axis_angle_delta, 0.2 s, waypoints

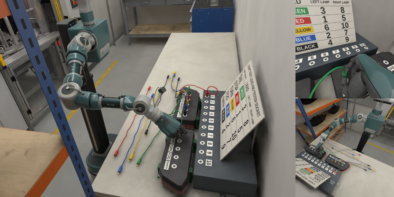R 649 -429 86, 38 44 -82, 77 -63 2, 2, tips 18 34 106, 18 58 108, 7 45 62, -10 43 56, -22 42 51. Base. Camera 776 -1198 788, -28 79 -55, 96 27 -10

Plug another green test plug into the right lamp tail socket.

position: -0.2 -0.2 -0.6; rotation: 0.12 0.94 -0.31 0.2; gripper: 0.0; thumb: 0.1 0.8 -0.4; index: 0.1 -0.7 -0.4; middle: 0.0 -0.1 0.1; ring: 0.0 0.0 0.0; little: 0.0 0.0 0.0
base: 0.0 0.0 0.0
